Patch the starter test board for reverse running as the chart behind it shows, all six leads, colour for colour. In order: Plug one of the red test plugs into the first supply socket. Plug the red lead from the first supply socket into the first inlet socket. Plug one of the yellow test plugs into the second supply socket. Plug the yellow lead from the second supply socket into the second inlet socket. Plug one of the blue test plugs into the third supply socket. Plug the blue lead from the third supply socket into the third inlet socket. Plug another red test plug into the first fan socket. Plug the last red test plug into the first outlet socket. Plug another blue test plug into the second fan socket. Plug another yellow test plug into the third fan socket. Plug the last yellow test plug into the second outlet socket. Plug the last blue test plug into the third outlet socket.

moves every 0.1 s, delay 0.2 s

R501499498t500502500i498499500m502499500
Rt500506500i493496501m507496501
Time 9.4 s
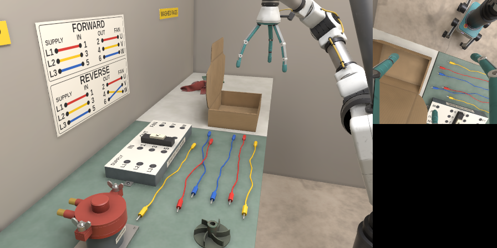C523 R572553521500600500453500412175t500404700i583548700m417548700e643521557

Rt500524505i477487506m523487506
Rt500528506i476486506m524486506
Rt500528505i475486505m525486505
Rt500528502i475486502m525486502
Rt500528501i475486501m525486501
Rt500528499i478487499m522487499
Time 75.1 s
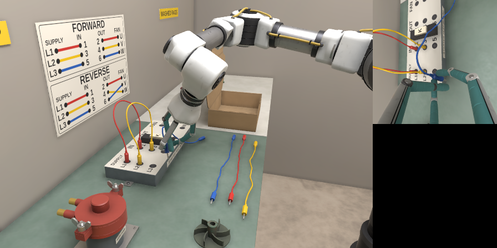C523 R482593438463581545551558437020t500528681i513501699m493502697e545515484

R485516507524484506500
R488521507516489504500
R491522506
R495516504
hold
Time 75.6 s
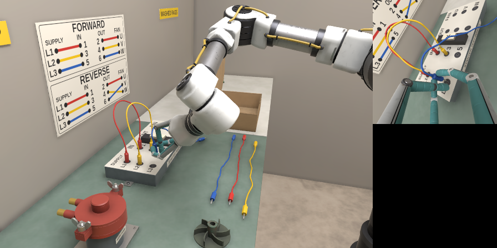C523 R474597442444558560556579476020t500528681i513501699m493502697e539514474

hold
R501500499
hold
hold
R502500498495500506500i487497496m513497498
R503502497490500511500i487496496m513498498
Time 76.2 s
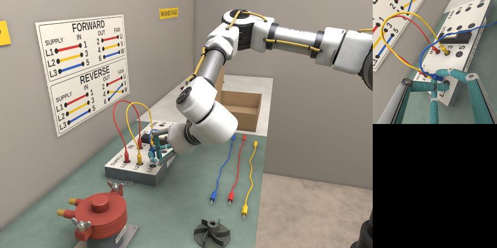C523 R473601443443556560556580479020t500528681i513501699m493502697e538517473

R503503498490500510500i488496496m514500498
R502504498m518499495
R501504498m521499492
R500505498i488497496m521498492
R500505498500500501500
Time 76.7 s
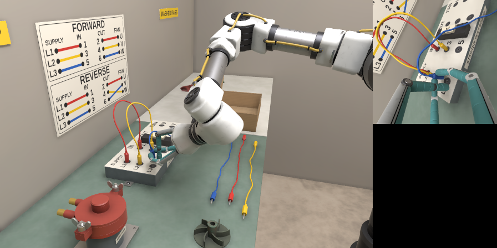C523 R473603442437556555548583471020t500528681i515499699m495504699e540519477

R501504499
R501503499
hold
hold
Rm492494501
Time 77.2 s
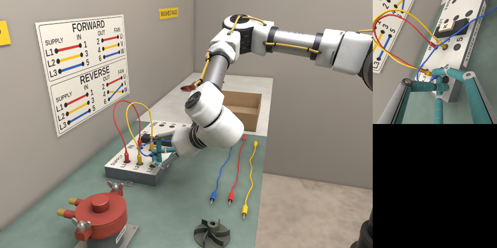C523 R473605442437555555548583471021t500528681i508491696m505510697e540520477

hold
hold
hold
hold
hold
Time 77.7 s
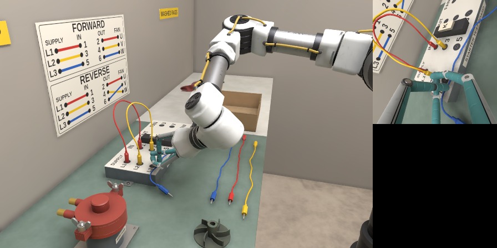C523 R473605442437555555548583471013t500528681i502493694m500504697e540521477

hold
Ri503509505m493501503
Ri511514505m486505502
Ri511513504
Ri510508501m490505500
Ri507504501
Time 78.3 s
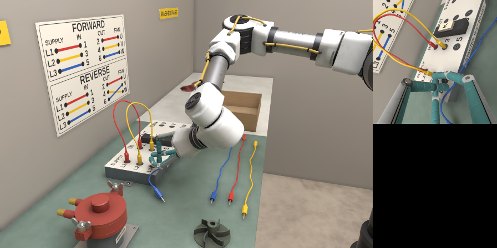C523 R473605442437555555548583471015t500528681i506501698m493505699e540521477

hold
hold
hold
hold
R502489497e501491499
R506479494
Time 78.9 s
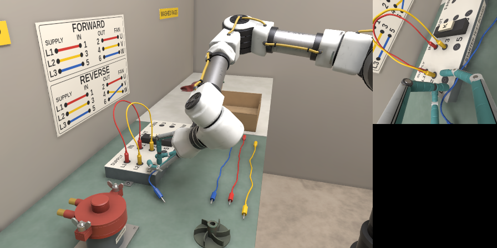C523 R473605442437555555548583471032t500528681i517510700m483510699e540521477

R517470484500500499500
R528470474498501498500e499476491
R527476470492502491500e501474492
R518483472485504484500e506480503
R505491477478505478500
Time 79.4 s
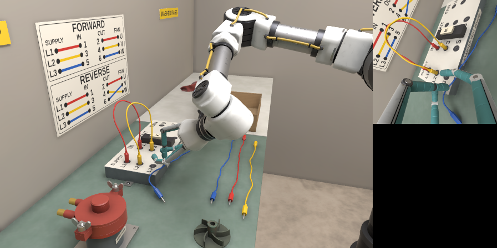C523 R479597437438557554549582470032t500528681i517510700m483510699e540515476

R496496483475506475500
R491501486474506475500
R489506487473506475500
R488512487473506475500
R488517488473506475500
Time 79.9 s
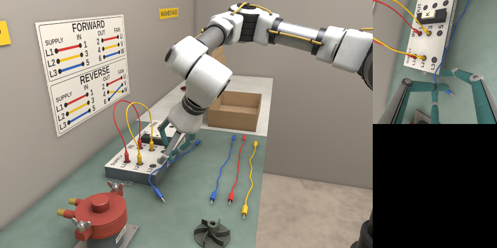C523 R481596427464586536566551445032t500528681i517510700m483510699e543512480

R488521487474505475500
R489523488476505477500
R491521489480504480500
R493517491484503485500
R496510494490502491500
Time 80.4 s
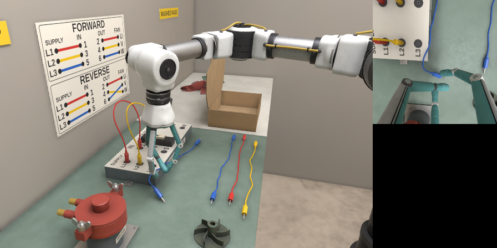C523 R479605421499600502570502429032t500528681i517510700m483510699e542527483

hold
hold
R501499498
hold
hold
R499505501
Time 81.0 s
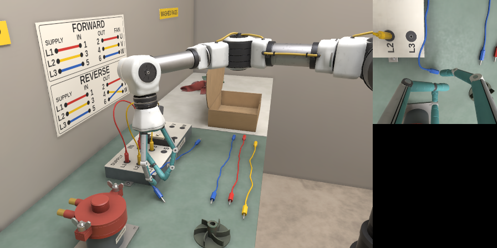C523 R478609418510599490568486428032t500528681i517510700m483510699e541534481

R497512502
R496520503500499500500
R496523503
R498521501
R500517500
R500510499
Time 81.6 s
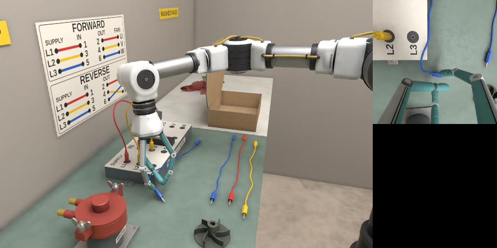C523 R476614419510599490568486428032t500528681i517510700m483510699e541537480

R501505499
hold
hold
hold
Ri491495500m507496501
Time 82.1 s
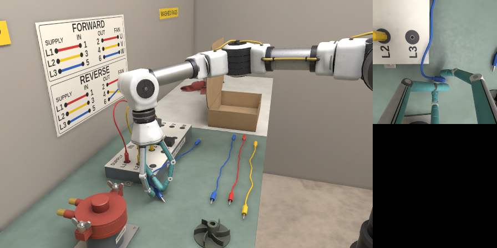C523 R476619420510599490569486429032t500528681i517510700m483510699e541539480

Ri488493497m511494498
Ri487493497m512493498
Ri486493495m514492495
Ri484494494m515493494
Ri485496495m514496495
Ri486499495m514498495
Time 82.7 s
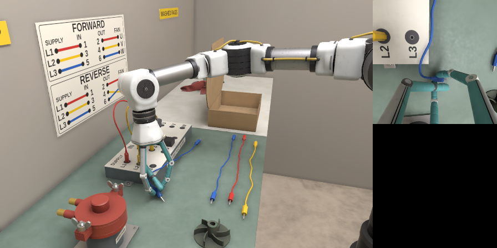C523 R476619420510599490569486429021t500528681i510503699m489504699e541539480

Rm514499496
hold
hold
R501489499
R501478499
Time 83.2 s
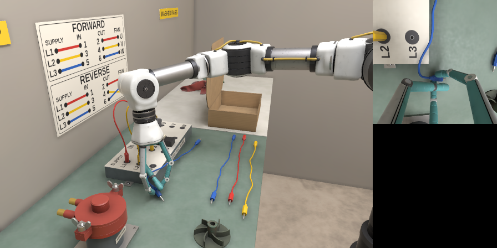C523 R476619420510599490569486429020t500528681i510501698m489503699e541539480

R501462501503499503500
R501453504507499507500
R502452510513497514500
R503457515518496520500
R503464518521495524500
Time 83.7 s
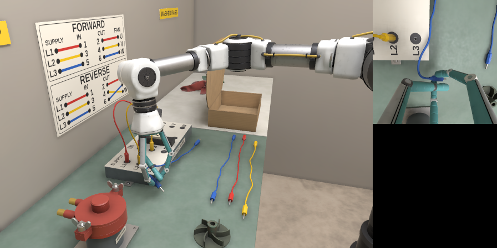C523 R476610420507600493569490429020t500528681i510501698m489503699e541534481

R503469519523495525500
R504477520524495525500e510464507
R505486520524495525500e508470504
R505496521524495526500e505477500
R505504521523496525500
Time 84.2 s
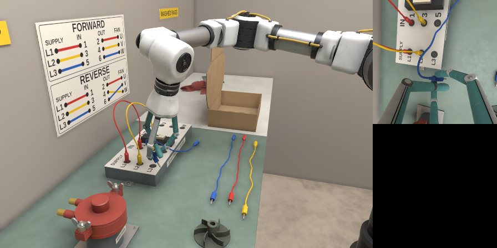C523 R475595430475595521570532436020t500528681i510501698m489503699e545517486

R503512520521496523500
R501519518517497519500
R498523513511497512500
R497522508
R497515504
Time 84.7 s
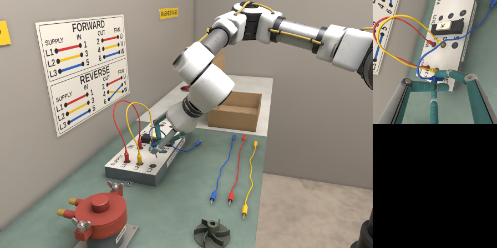C523 R474596440445571545556571457020t500528681i510501698m489504699e546512485

R499507501501500501500
R500502500
hold
hold
hold
